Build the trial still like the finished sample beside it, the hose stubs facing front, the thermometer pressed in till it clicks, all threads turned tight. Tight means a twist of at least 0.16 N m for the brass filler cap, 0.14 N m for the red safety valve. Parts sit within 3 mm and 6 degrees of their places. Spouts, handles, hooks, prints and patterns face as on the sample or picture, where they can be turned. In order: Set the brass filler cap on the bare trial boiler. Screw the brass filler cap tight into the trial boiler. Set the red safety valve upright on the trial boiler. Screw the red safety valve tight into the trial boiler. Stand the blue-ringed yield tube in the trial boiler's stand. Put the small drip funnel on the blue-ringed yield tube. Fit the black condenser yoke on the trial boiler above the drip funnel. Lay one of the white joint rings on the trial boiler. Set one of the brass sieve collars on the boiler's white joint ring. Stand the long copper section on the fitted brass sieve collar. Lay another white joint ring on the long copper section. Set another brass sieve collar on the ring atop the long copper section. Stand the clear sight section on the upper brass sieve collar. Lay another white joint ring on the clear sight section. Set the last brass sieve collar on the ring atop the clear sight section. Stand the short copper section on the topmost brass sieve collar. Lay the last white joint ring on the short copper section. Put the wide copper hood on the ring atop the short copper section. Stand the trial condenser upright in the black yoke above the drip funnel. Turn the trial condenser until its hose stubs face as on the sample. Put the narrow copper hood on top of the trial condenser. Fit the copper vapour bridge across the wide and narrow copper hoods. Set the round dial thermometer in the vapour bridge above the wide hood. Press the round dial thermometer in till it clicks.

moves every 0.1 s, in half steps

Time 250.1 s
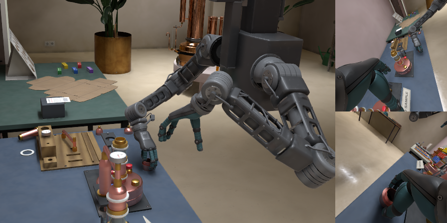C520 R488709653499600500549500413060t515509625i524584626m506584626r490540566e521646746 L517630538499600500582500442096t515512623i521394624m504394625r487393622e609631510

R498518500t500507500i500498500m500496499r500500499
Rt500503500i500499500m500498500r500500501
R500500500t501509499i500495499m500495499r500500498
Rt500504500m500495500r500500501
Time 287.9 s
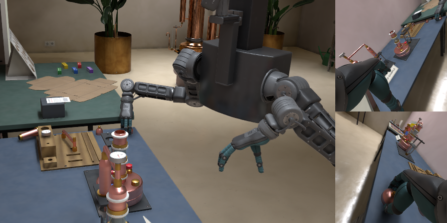C520 R459711745500600500500500400039t515519624i524574625m506573625r490541559e543664754 L563649538500600499599500484096t515512623i521394624m504394625r487393622e657650554

R500486500
R500474500
R500466502r500501499
R500468502
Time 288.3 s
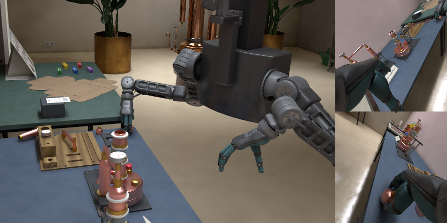C520 R460707745500600500500500400039t515519624i524574625m506573625r490542556e543663755 L563649538500600499599500484096t515512623i521394624m504394625r487393622e657650554

R498476500
hold
R500496500
hold
hold
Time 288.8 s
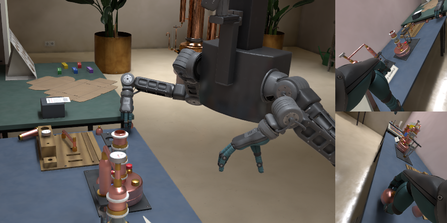C520 R459704745500600500500500400039t515519624i524574625m506573625r490543556e542662755 L563649538500600499599500484096t515512623i521394624m504394625r487393622e657650554

R500492488
R499484472
R498470446
R495458426
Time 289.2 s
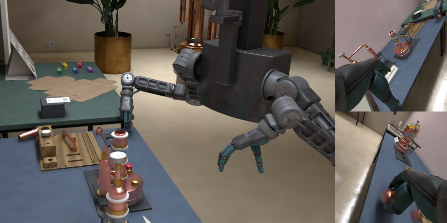C520 R459701740500600500500500400039t515519624i524574625m506573625r490543556e543663755 L563649538500600499599500484096t515512623i521394624m504394625r487393622e657650554

R491448410
R486444402
R484442397
R482442397498500500500
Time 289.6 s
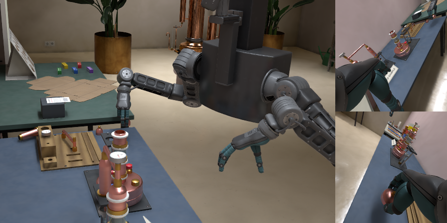C520 R457689720500600501499501400039t515519624i524574625m506573625r490543556e538665754 L563649538500600499599500484096t515512623i521394624m504394625r487393622e657650554

R480444397
R478446397
R480446397
R482446397
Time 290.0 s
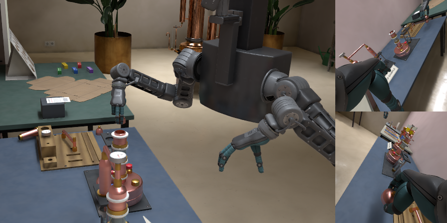C520 R453678699500600500500500400039t515519624i524574625m506573625r490543556e525666754 L563649538500600499599500484096t515512623i521394624m504394625r487393622e657650554

R484446397
R484446397
R488446394498500500500
R490446394
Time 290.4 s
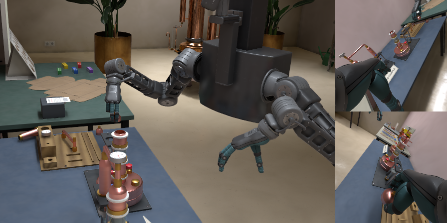C520 R450667677500600500500500400039t515519624i524574625m506573625r490543556e505664753 L563649538500600499599500484096t515512623i521394624m504394625r487393622e657650553

R496446396
R500444396
R504444394
R506446394
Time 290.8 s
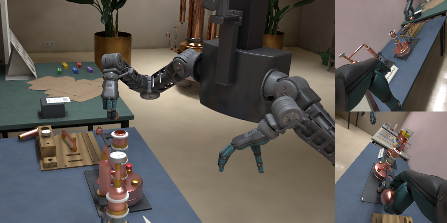C520 R450656656500600500499500400039t515519624i524574625m506573625r490543556e482654748 L563649538500600499599500484096t515512623i521394624m504394625r487393622e657650553

R510450402
R515452407496500500500
R515460421496498500500e433396482
R512472440e451412482
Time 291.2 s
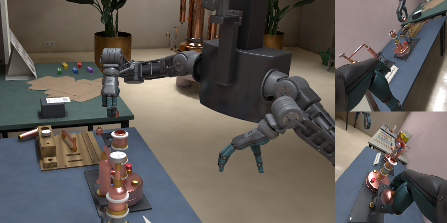C520 R453647637499600500500500400039t515519624i524574625m506573625r490543556e464633743 L563649538500600499599500484096t515512623i521394624m504394625r487393622e657650553

R508478454498500500500e467468471
R510480454e472524449
R512478448e471550425
R519474429e468564389
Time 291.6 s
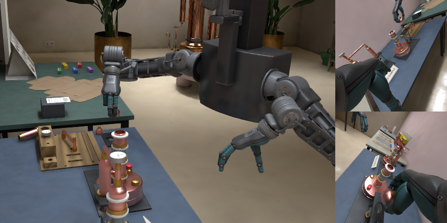C520 R455642627499600499499499400039t515519624i524574625m506573625r490543556e457633733 L563649538500600499599500484096t515512623i521394624m504394625r487393622e657650554

R525468407e465554361
R532468391
R534476387
R532488395
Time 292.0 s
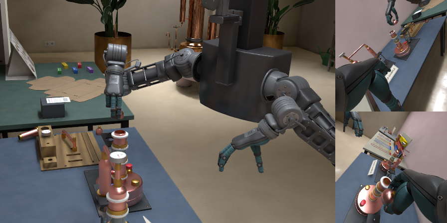C520 R460637607500600499499499400039t515519624i524574625m506573625r490543556e451640704 L563649538500600499599500484096t515512623i521394624m504394625r487393622e657650554

R528500403498500502500
R521508427
R512508454
R503506480
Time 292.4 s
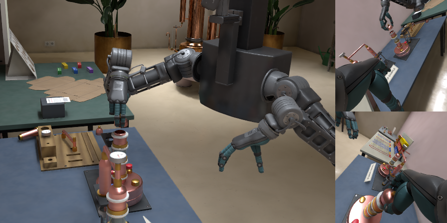C520 R465638591499600499499499400039t515519624i524574625m506573625r490543556e451641688 L563649538500600499599500484096t515512623i521394624m504394625r487393622e657650554

hold
hold
R500498500
hold
R498506500
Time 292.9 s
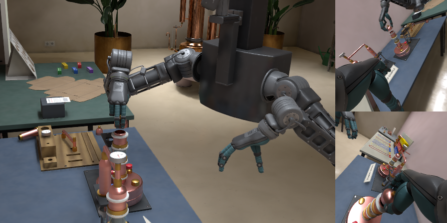C520 R465638590499600498499498400039t515519624i524574625m506573625r490543556e451641688 L563649538500600499599500484096t515512623i521394624m504394625r487393622e657650554

R496516502
R496522502500500498500
R498524502
R498520500
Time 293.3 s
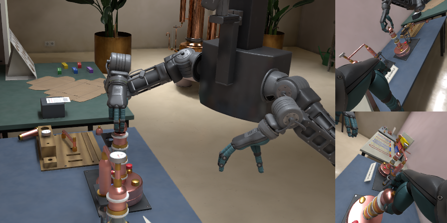C520 R464642590500600498499498400039t515519624i524574625m506573625r490543556e452643690 L563649538500600499599500484096t515512623i521394624m504394625r487393622e657650554

R500516500
R500514500
R500512500
R500508500
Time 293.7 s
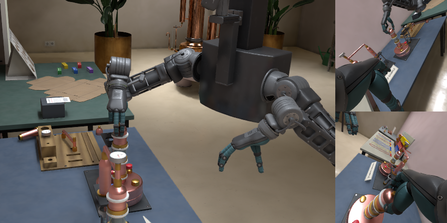C520 R464645590500600498499498400039t515519624i524574625m506573625r490543556e453645691 L563649538500600499599500484096t515512623i521394624m504394625r487393622e657650554

Rt503518496r500501500
hold
hold
R500502500t501510498i499495499m500495498
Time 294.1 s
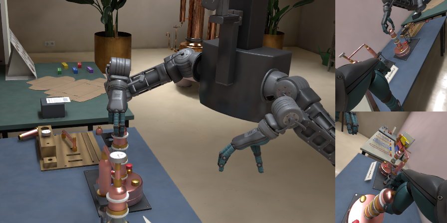C520 R464645590499600498499498400039t516519624i524574625m506573625r490543556e453645691 L563649538500600499599500484096t515512623i521394624m504394625r487393622e657650554

Rt499501500i500499500m500499500
Rt499498500i500502500m500502500r500499500
Rt499496500i500504500m500504500
Rt500493500i500508500m500509500r500499502
Rr500499505
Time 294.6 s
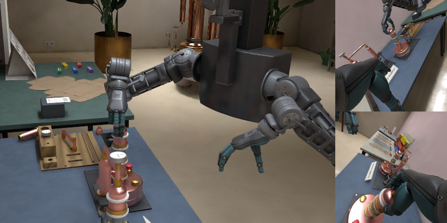C520 R464646590500600498499498400049t515514624i524579626m506578625r490542556e453645691 L563649538500600499599500484096t515512623i521394624m504394625r487393622e657650554

Rt500497500i500503500m500504500r500499505
Rr500499506
R500494500r500499505
R500482500r500499504
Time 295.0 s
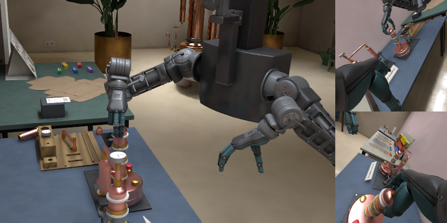C520 R464645590500600498499498400056t515511624i524582626m506582625r490541564e453645691 L563649538500600499599500484096t515512623i521394624m504394625r487393622e657650554

R500466500
R498454500500502500500
R488456506500508502500t500502500i500499500m500499500
R467470517498518504500t500508500i500496500m500496500r500500499
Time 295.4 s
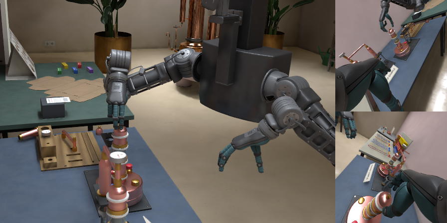C520 R463637591499600498497498400055t515512624i524582626m506582625r490540566e451641689 L563649538500600499599500484096t515512623i521394624m504394625r487393622e657650554

R443488530498528506500t500502500i500499500m500499500r500500501
R424500543498534506500t500508499i499496499m500496499r500500499
R414508549498538508500t500502500i500498500m500498500r500500501
R410514555498538508500t501508499i500495499m500495499r500500498
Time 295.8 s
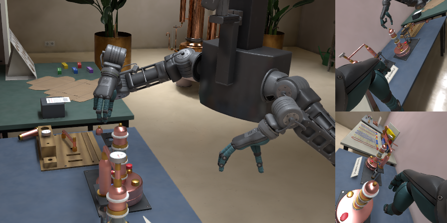C520 R449636599494600497475496403044t515519624i523578625m506578625r490540565e450639698 L563649538500600499599500484096t515512623i521394624m504394625r487393622e657650554

R410518557498538508500t500497500i501500500m500500501r500500501
R412520559498540508500i500501500m500501500
R414520561498540508500t500495501
R416522563498538508500
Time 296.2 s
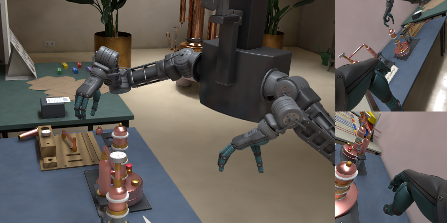C520 R431640611488599498450492414046t515517624i524577625m506578625r490540566e451638712 L563649538500600499599500484096t515512623i521394624m504394625r487393622e657650554

R418524563498538508500
R420526563498540508500
R422524565498540508500
R424526567498538510500
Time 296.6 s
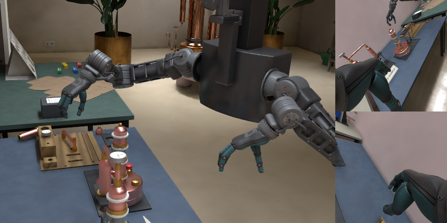C520 R414645624483598501428488431047t515516625i524577625m506578625r490540566e454635724 L563649538500600499599500484096t515512623i521394624m504394625r487393622e657650554

R426526567498538510500
R426528567500540508500
R426528567498540508500
R428530569498538508500e509482530
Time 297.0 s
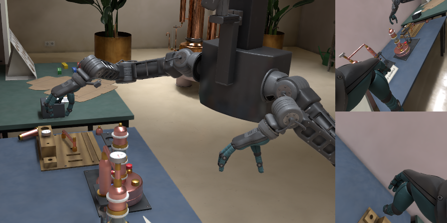C520 R399650638478597505413483454047t515516625i524577625m506578625r490540566e456633731 L563649538500600499599500484096t515512623i521394624m504394625r487393622e657650554

R431532571498538508500e509484528
R431532573498540508500e507490518
R433534570498540508500
R433536570498538508500
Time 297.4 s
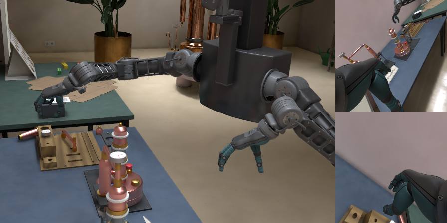C520 R384657653475596510405477479047t515516625i524577625m506578625r490540566e458630736 L563649538500600499599500484096t515512623i521394624m504394625r487393622e657650554

R433538572500538508500
R433538574500540508500
R435542574498540508500
R435546576498538510500
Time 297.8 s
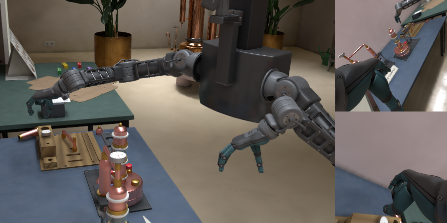C520 R370665669473595517404472507047t515516625i524577625m506578625r490540566e458633735 L563649538500600499599500484096t515512623i521394624m504394625r487393622e657650554

R435548578498538510500
R437552578498538508500
R439552578498538508500
R443556580500538508500e495524468
